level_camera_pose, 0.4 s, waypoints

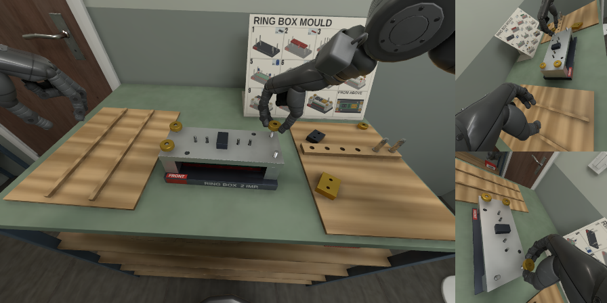R 109 216 290, 0 100 0, -66 0 75, 21, tips 14 28 124, 24 63 125, 7 64 125, -10 43 56, -22 42 51. L -307 185 256, 1 100 1, -75 1 -66, 34, tips 15 -23 124, 24 -71 125, 6 -71 125, -10 -40 66, -22 -39 60. Base. Head -4 30. Camera 335, 2 73 69, 100 -2 0
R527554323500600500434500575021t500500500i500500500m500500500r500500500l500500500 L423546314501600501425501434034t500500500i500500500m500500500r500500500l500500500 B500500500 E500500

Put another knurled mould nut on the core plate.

R527556323500600500434500575005t502511497i499494498m500495498r500499500 E501500
